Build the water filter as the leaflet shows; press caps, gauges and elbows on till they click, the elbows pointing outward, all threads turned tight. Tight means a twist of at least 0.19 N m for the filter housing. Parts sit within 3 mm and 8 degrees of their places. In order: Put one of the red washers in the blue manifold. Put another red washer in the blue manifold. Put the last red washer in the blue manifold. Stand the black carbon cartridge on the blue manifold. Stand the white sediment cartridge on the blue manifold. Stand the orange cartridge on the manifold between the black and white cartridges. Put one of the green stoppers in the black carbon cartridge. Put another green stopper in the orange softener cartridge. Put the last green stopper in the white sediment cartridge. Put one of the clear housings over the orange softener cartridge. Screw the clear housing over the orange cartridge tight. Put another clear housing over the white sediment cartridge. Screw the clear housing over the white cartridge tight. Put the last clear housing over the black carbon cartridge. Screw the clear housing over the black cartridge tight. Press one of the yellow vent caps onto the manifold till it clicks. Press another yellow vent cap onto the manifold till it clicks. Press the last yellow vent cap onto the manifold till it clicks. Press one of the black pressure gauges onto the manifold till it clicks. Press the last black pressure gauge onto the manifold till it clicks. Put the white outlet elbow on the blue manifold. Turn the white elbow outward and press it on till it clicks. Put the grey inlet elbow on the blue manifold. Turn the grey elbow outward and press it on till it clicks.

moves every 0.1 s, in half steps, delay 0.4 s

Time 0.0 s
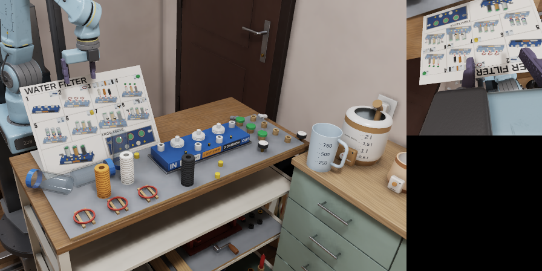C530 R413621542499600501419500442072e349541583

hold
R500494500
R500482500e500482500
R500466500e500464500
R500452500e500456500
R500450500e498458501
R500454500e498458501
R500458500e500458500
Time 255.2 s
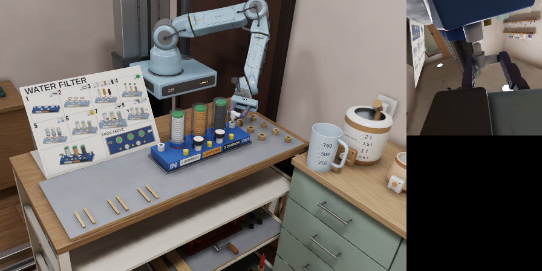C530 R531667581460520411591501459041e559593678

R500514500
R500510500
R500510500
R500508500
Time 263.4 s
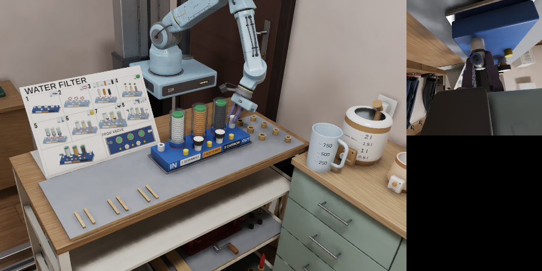C530 R530673582459587472559501419018e526561635

R500518500
R500518500
R500502500502500499500
hold
hold
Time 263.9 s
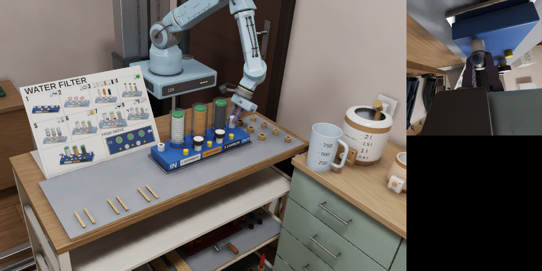C530 R531673582459587472558501419018e526561635

hold
hold
hold
R500498500
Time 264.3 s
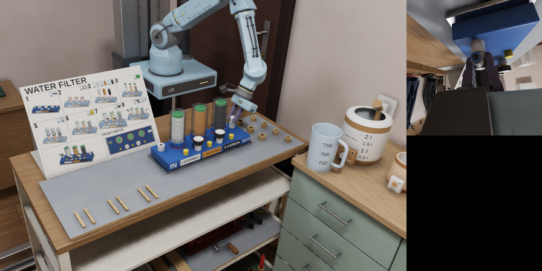C530 R531673582459587472558501419018e526561635

R500494500
R500492500502498499500
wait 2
R500498500502498499511
R500500500503498498500
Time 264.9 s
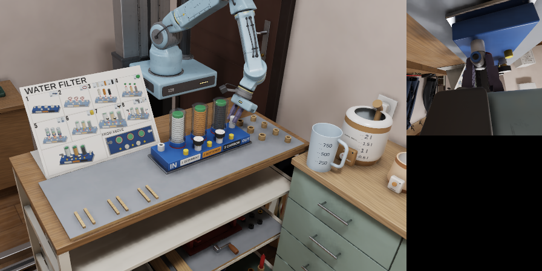C530 R531673582460587472559501419018e526561634

R498500501
R498496504
R499478506
R501456504
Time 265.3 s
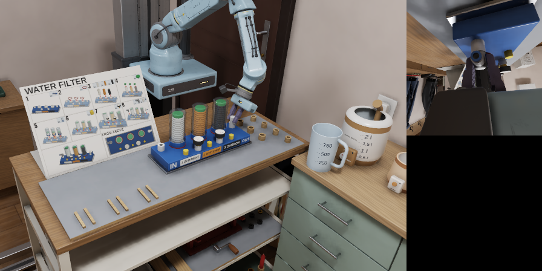C530 R530673582461588473559502419029e525561634

R502432503
R504414502
R504402502
R501400502
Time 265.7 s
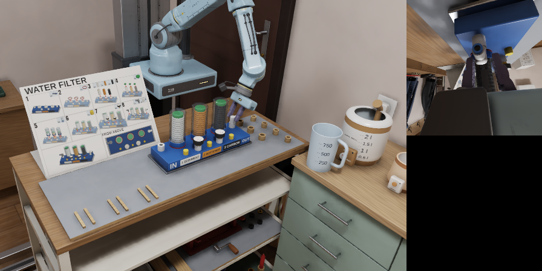C530 R530668582461588473559502420029e522557635

R501408502
R501418502
R500440500
R502462499
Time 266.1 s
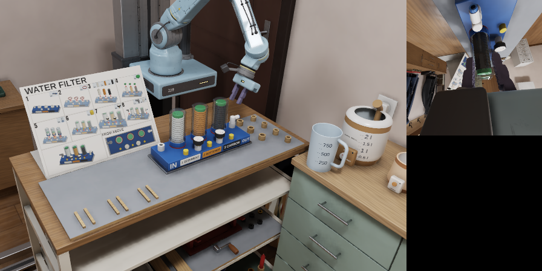C530 R531648583461588473560502420029e513546642

R502482499
R500494500
hold
hold
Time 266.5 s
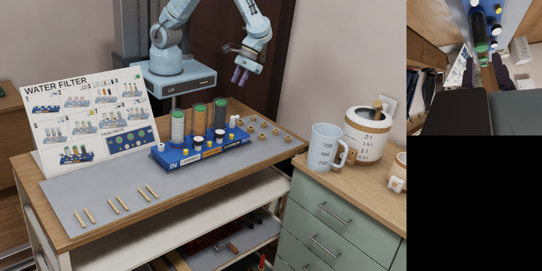C530 R531634583461588473560502420029e508540646

B500497500
B501489500
B501477500
B500465500
B500455500
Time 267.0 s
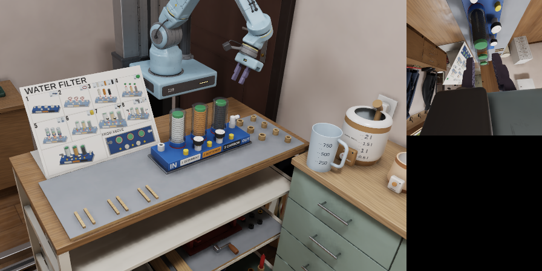C530 R531633583461588473559502420029e507540646

B500447500
B501441500
B501438500
B500438500
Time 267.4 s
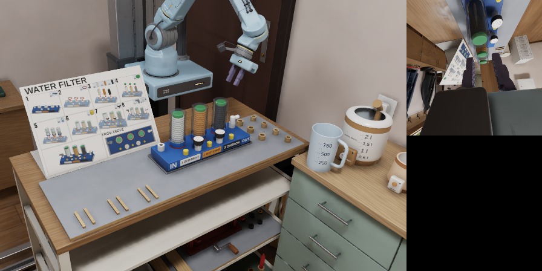C530 R522633576461588473559502420029e496540638

B500439500
B501444499
B501450499
B500460500
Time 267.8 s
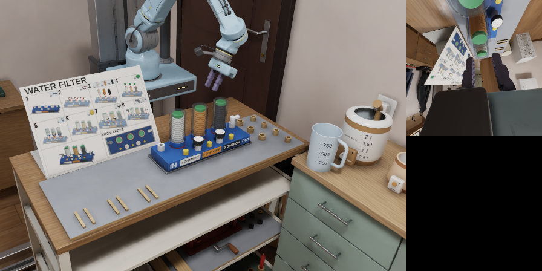C530 R501633561461588474559502420029e475540622

B500469501
B500481500
hold
hold
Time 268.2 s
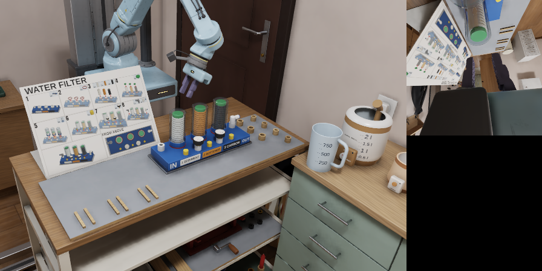C530 R482633547461588474559502419029e457540609

hold
hold
hold
hold
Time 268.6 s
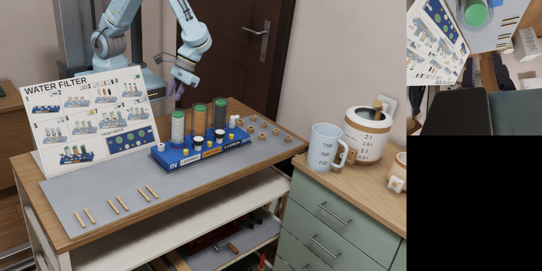C530 R476633543461588474559502420029e453540607

R510486515496504498526
R522474533491510494500
R545484559487516487500
R562506577486522483500
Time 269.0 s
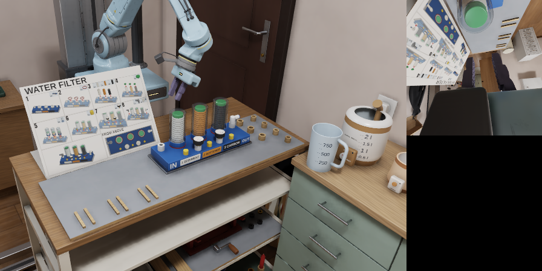C530 R477633543461588474559502420029e453540607

R573520586485526478500
R572524589483528475500
R572526589483532471500
R572526589483534468500
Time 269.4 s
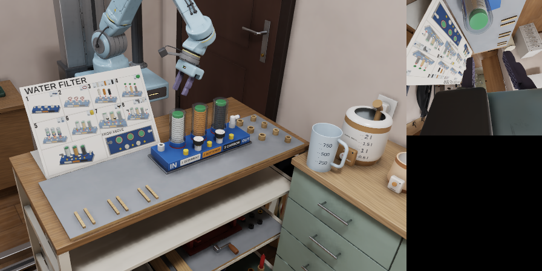C530 R483630552464589470551492415055e454537614

R573526586483536468500
R574526588484538465500
R574526588487538463500
R572524584489538462500
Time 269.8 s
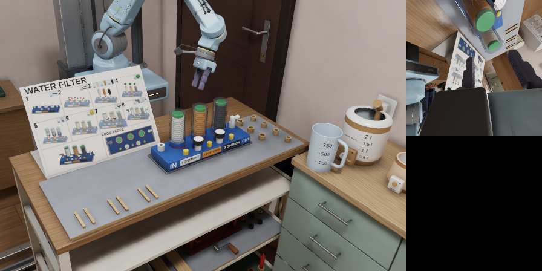C530 R499636572475590465528472408055e459537624

R572526584489540462500
R573526586491540462500
R571528587493538461500
R570534583493536461500
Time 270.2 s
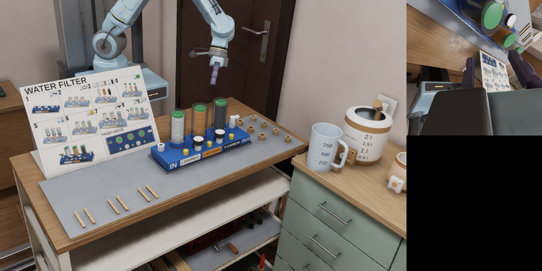C530 R515641590488591460493459409055e466540636

R565550579496534462500e543546582
R557570570500534464500
R545588552501532466500
R531602535500528468500
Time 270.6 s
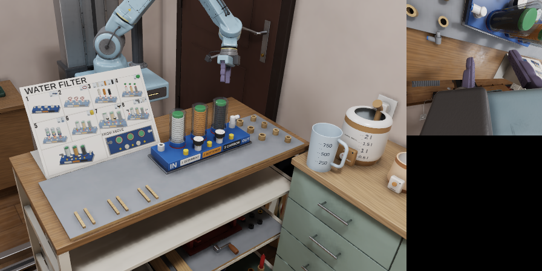C530 R531647609502589455455460420055e474546651

R517606518500524471500
R507598507502518477500
R503576501502512484500
R499552498500508490500
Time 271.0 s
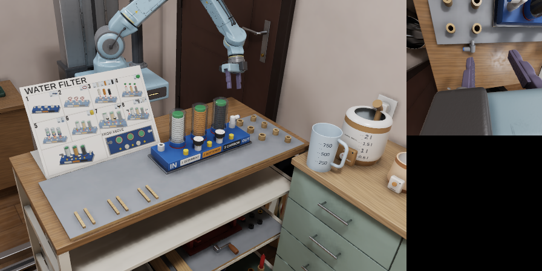C530 R542664622514586451428475435055e485561668

R497526499501504494500
hold
R500500500
hold
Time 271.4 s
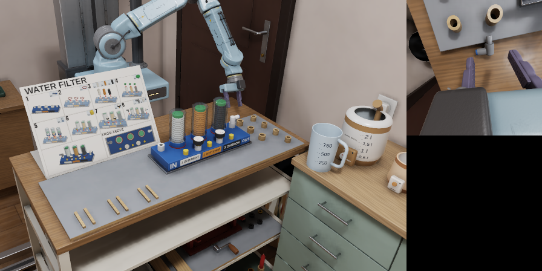C530 R544683624521584449418487444055e491576677

hold
hold
hold
hold
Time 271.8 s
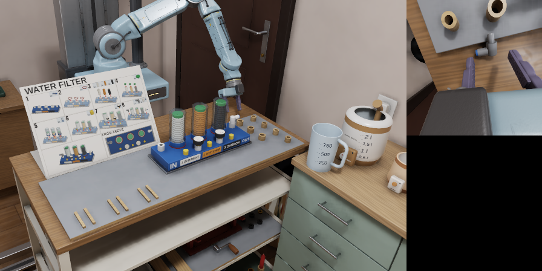C530 R544684624521584450417488445055e492577678

hold
R505514489500504507500
R508528480501506512500
R505534479501504509500
R500530486501502504460
R498518494500500500460
R499506496500500500460
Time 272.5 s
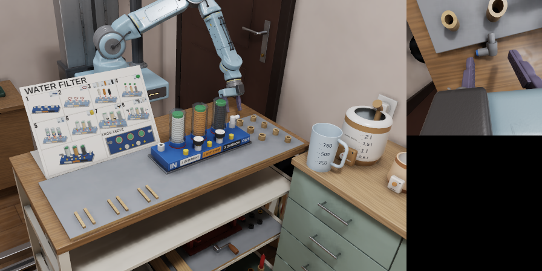C530 R545687622517584449417485447055e494579674

R497500499500500500460
R500500500500500500490
R500500500500500500490
R500496500500500500490
